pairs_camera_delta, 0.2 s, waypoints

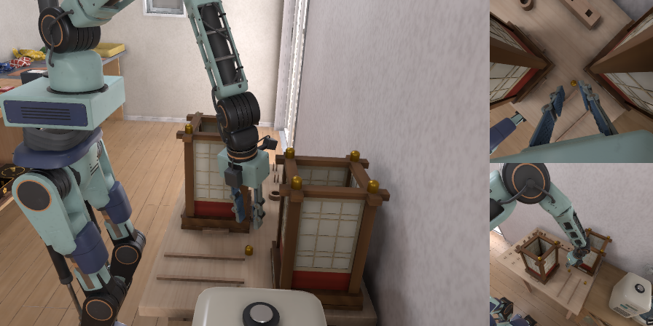R 9 126 913, 8 80 59, 84 26 -47, 36. Base. Camera 601, 4 -91 -41

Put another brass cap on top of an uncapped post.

position x=+1 y=+45 z=+21 rotation rx=-0.2 ry=+0.6 rz=-0.3 | base forward=+0 left=+1 turn_left=+0.0
